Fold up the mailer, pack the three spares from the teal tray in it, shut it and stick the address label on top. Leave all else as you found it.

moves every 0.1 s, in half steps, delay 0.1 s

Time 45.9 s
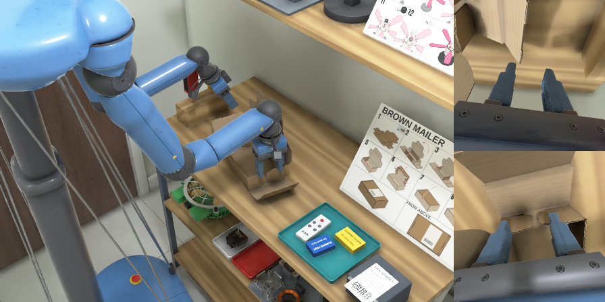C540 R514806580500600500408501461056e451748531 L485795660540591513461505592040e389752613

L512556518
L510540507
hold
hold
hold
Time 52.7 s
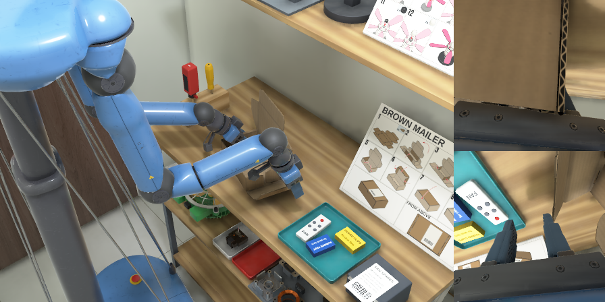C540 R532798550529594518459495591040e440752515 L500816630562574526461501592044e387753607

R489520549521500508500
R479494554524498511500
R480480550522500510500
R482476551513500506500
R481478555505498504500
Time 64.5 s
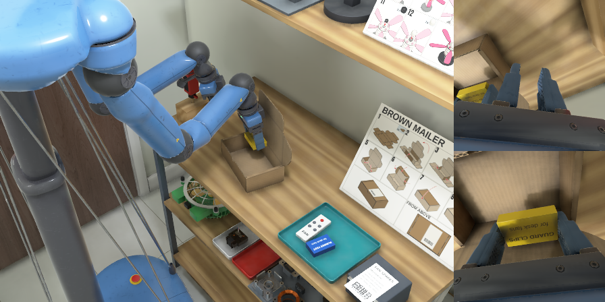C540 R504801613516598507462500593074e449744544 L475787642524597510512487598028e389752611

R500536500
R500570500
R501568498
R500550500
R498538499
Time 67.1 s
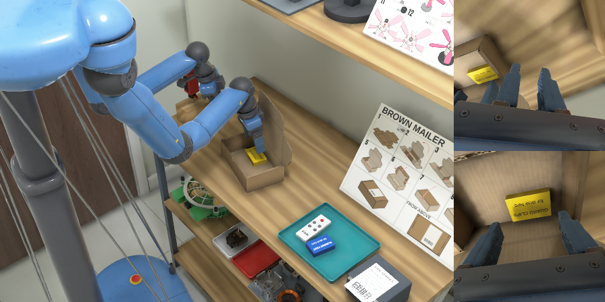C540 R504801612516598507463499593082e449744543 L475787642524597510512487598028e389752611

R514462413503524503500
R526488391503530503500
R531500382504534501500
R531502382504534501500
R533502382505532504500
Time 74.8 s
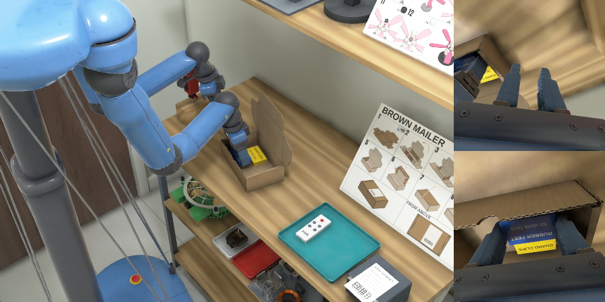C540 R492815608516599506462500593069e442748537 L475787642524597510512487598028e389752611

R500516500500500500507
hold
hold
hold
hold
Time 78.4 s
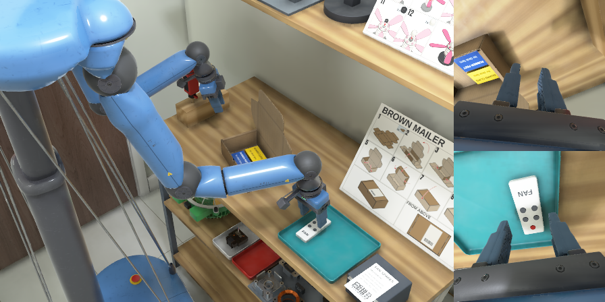C540 R543808532513599511435500576056e456748515 L475787642524597510512487598028e389752611

R502548501500498500496
R502530501
R500516500
R498506499501500498496
R498502499
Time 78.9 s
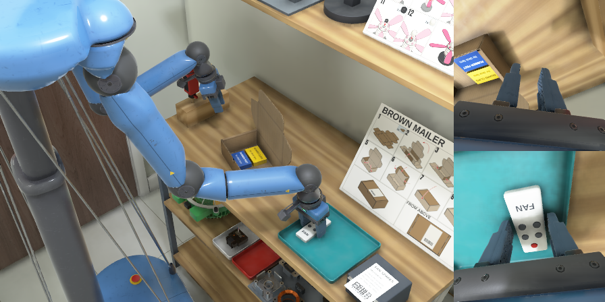C540 R543818532513599511434500575047e457748515 L475787642524597510512487598028e389752611

R500502500500500500496
R500500500
R500498500500500500496
hold
R500496500500500500496
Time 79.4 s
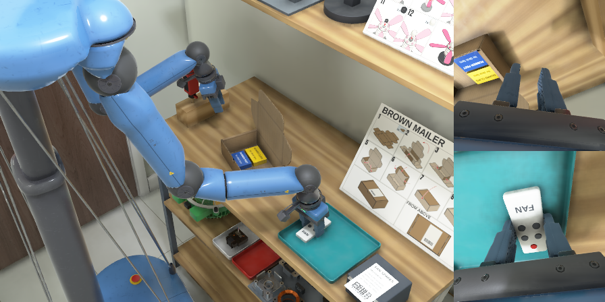C540 R543818532513598511434500575042e457748515 L475787642524597510512487598028e389752611

R500482500
R500458500
R498428499
R493404504
R473410522500506500500
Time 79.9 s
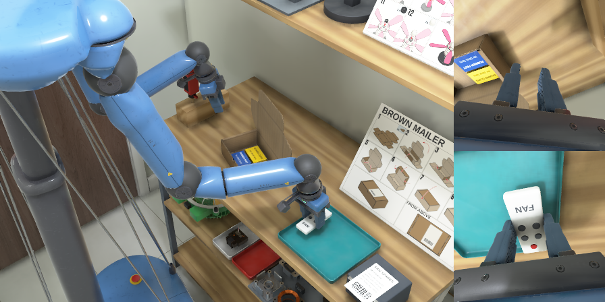C540 R543806532514598511434500575041e456748515 L475787642524597510512487598028e389752611

R447432541500512500500
R426464556498516499500
R418488564498520501500
R418498573498520501500
R424500579500518500500
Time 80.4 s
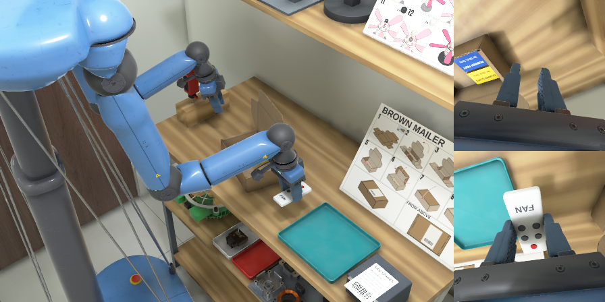C540 R526794546515599508445502584041e444751516 L475787642524597510512487598028e389752611

R437502586502514501500
R447502595502512501500
R455502602502510501500
R459500603504510501500
R460500601503510503500
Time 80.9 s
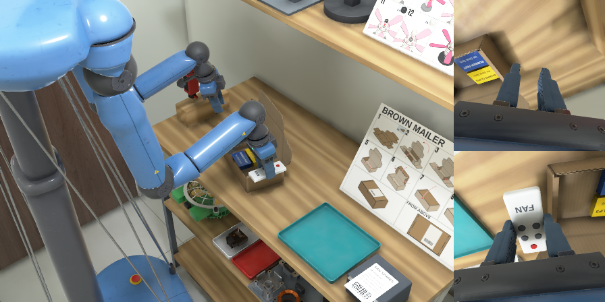C540 R510794572517598506457502590041e438752519 L475787642524597510512487598028e389752611

R463504596503508503500
R486524573502506501500
R509540544
R511530520
R505510504
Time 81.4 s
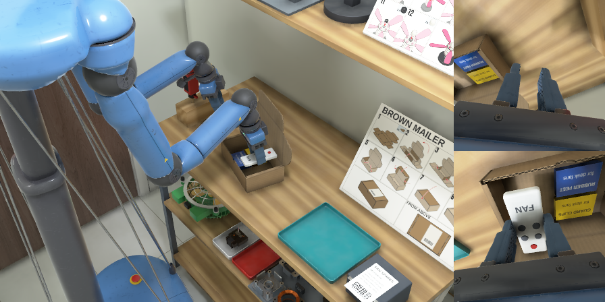C540 R506800591516599506462501592041e442750528 L475787642524597510512487598028e389752611

hold
hold
R498534499
R498570499
R498568499
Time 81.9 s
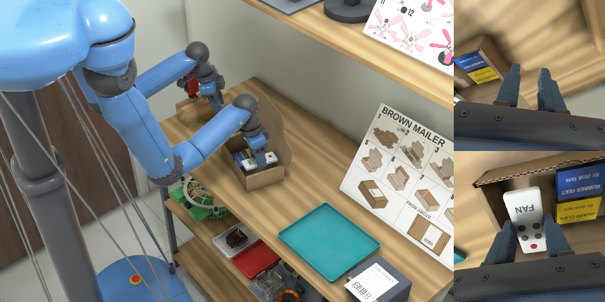C540 R506806591516599506462500592041e443750529 L475787642524597510512487598028e389752611

R498552499
R498538499
R498528499500500500510
R500514500500500500507
R500504500
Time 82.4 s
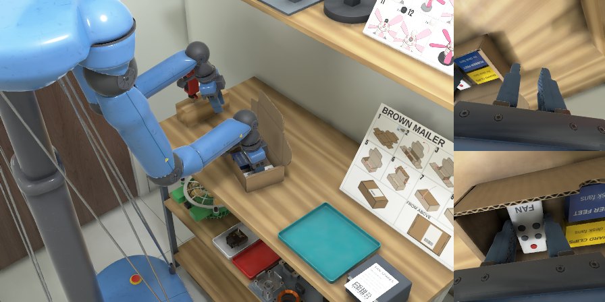C540 R506818591516599506462500592041e443750529 L475787642524597510512487598028e389752611

hold
hold
hold
hold
hold
R500476500
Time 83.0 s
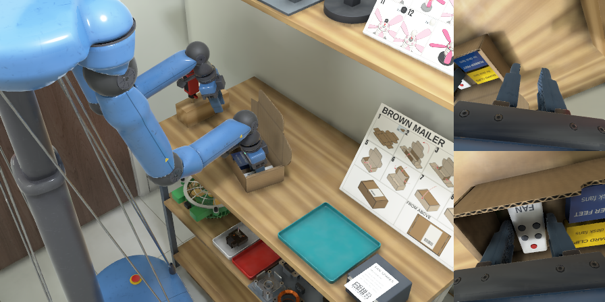C540 R506819591516599506462500592048e443750529 L475787642524597510512487598028e389752611

R500448500
R500426500
R497410497500502500496
R493396490
R486388482 L502498499500504500500
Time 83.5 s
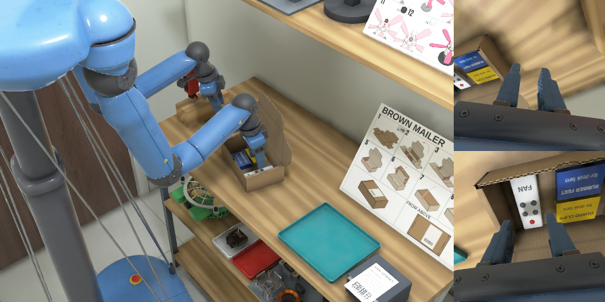C540 R505800590516598507463500593048e442750528 L475787642524597510512487598028e389752611

R495386472 L513492497496520499500
R508394465502496501496 L522484496492536498500
R515426475511478497500 L528482495492542500500
R517458492519458493496 L531482494492544500500
R519474499524448490500 L527480493490544499500
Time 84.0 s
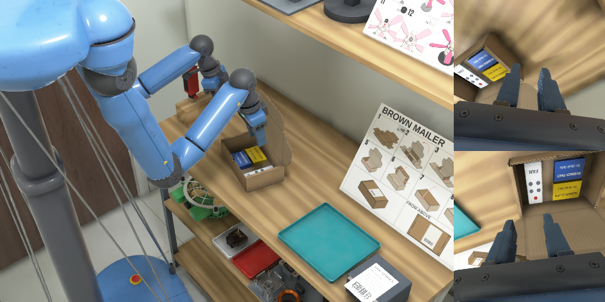C540 R506774584517597515452495587036e443750527 L480784641526597498538492592028e394751613

R518478501528446489496 L525480492490544499500
R516480500528448489500 L527480493490544497500
R519480499528448489496 L526480495490544497500
R521480500528446489500 L526482497490544499500
R521480500525446490500 L526482495490544499500
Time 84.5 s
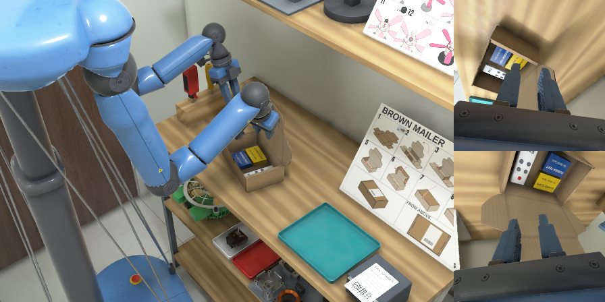C540 R511768584511588547414484549028e442751521 L488778639522595478573499568028e405748620

R521480500525446490500 L526482495493542496500
R519480499528446489500 L527484499494540492500
R518480497528448489500 L536488506495528496500
R516480496528448489500 L542492512497514503500
R518480497528446489500 L541494516497506503500
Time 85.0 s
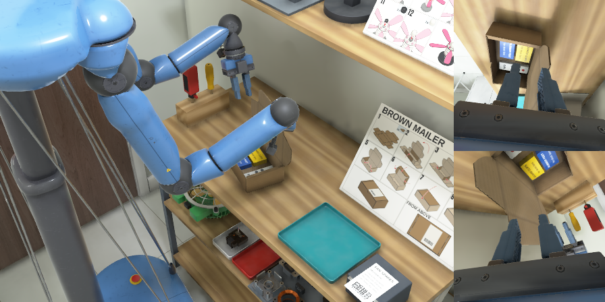C540 R516763584488572568401487496028e451749520 L497774639514593466592501539028e417741626

R521482498525450490500 L536498514
R537486508517466492500 L520500510
R550492516507482496500
R532494511502492499500 L500498500
R510496503
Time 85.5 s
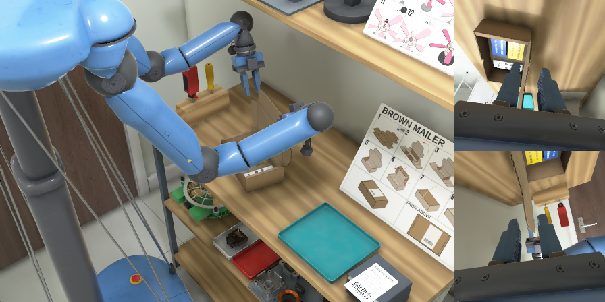C540 R526759585468561572407497462028e468742522 L503774642513593464593502538028e425736629

hold
R498500499
hold
hold
R489520524 L502522492501496502500
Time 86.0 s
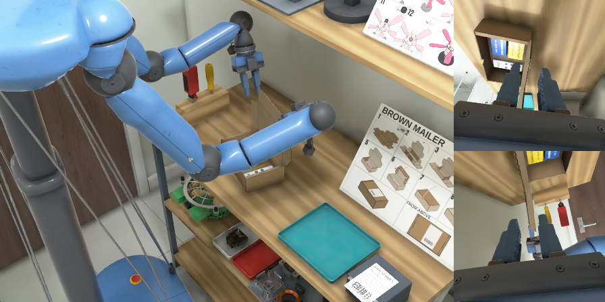C540 R526759585469561572407497462028e470741523 L503774642513593464592502538028e425736629

R478540548 L502542484502494501500
R476542547 L503544482501494498500
R482530536501502498493 L502534486501494498493
R490516520 L500520492
R496506505 L501506496
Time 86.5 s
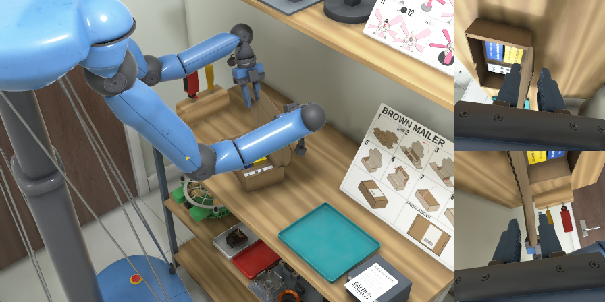C540 R522768596469562573407498463028e466743525 L504783638514593466591502542028e422738627

hold
R500500500500500500493
L500500500500500500493
R500498500500500500493
L498498499500500500494
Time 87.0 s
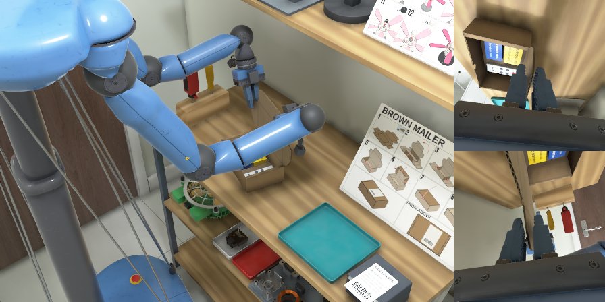C540 R522768596470562573407498463010e465743526 L504784638514593466590501543014e422738626

R498498499500500500497
L500500500500500500497
R500500500
hold
R500500500501500496497
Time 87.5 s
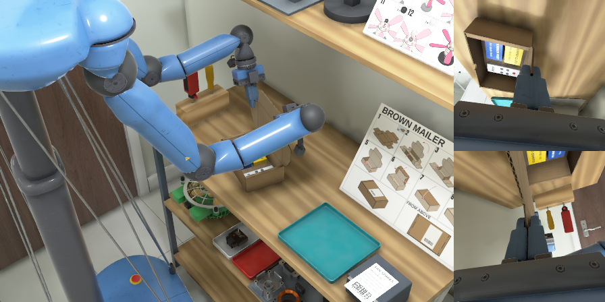C540 R522768596470562573407498463007e465743526 L504784638514593466591501543002e422738626

R494500498509500475500 L500500500500500500497
R491502495519500455500
R489502495523500446500
R489504495522500442500 L498500499500500500504
R489506495522500442500
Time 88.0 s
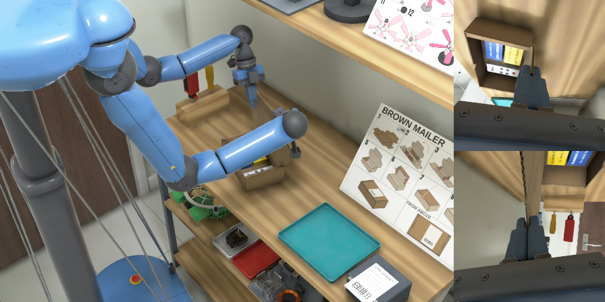C540 R520768595490558581413534465006e454748521 L504784638515593466591501542002e422738626

R490508497524500444500
R492510498524498444500
R493512496522500442500
R493512496522500442500
R494514498522500444500
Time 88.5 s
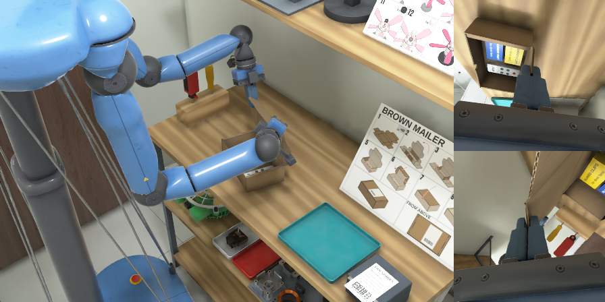C540 R517770594516537592445580478006e435753514 L504784638515593466591501542002e422738626

R496514499524500444500
R498514499520500451500
R500506500502500494500
R503496503484500537500
R505490504476500556500
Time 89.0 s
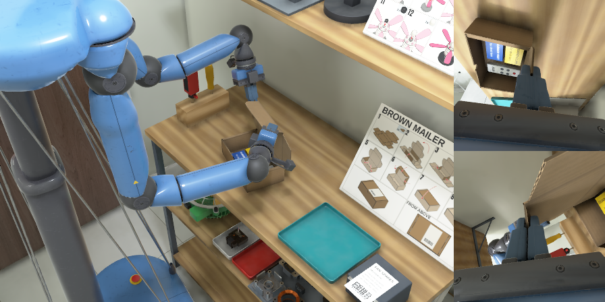C540 R517771594524521595469594487006e427753511 L504784638515593466591501542002e422738626

R507490504475500561522
R507492504475500561500
R507492504476502556500
R506494502484502537500
R503496497494500515500
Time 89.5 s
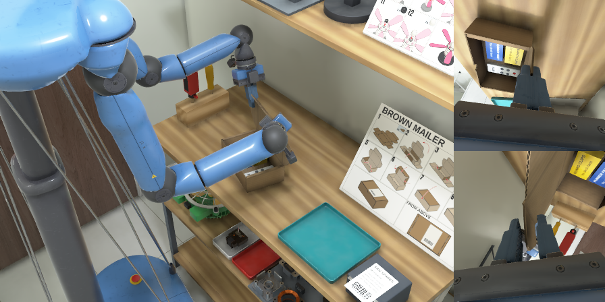C540 R519769595505550587426560470028e440752516 L504784638514593466591501542002e422738626

R503482468
R505466431498500501500
R510478434480504511500
R517504461461508520500
R525520478451510526500
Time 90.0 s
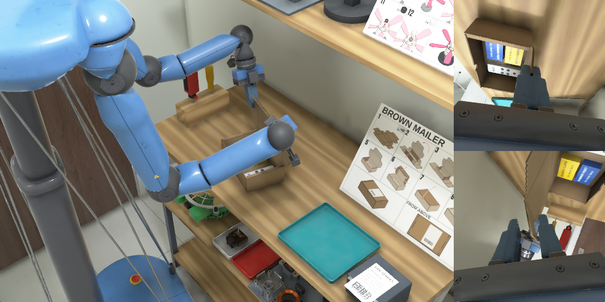C540 R520765583502560580420549466028e444752516 L504784638514593466591501542002e422738626

R527526485449510527500 L501500502
R527528485447510527500
R523528486449512527500
R517532490459510522500
R513542499469506516500
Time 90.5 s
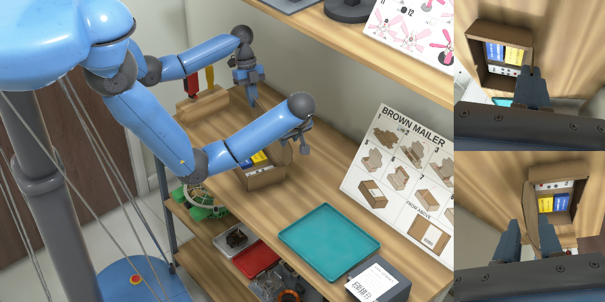C540 R527772578489589544408508461028e461745524 L504784638514593466591502542002e422738626

R504548507481504509500
R494548513493502502493
R493532510
R496512505
hold
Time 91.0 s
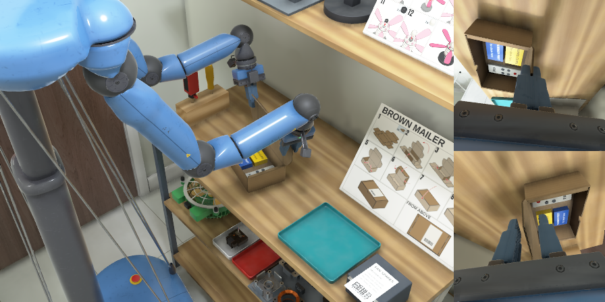C540 R528783580484593534407498463028e465743528 L504784638514593466591502542002e422738626

R500500500500500500493
hold
R500498500500500500494
hold
R500498500500498500497
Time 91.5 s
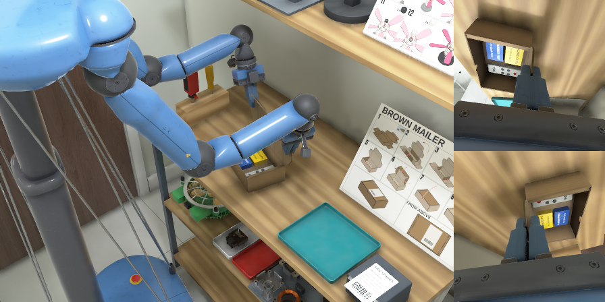C540 R528784580484593534407498463008e465743528 L504784638514593466591502542002e422738626

hold
R498500499500500500497
hold
R498500499500502500500 L500500500500498500500
R494500498500524500504 L495500496500480500500
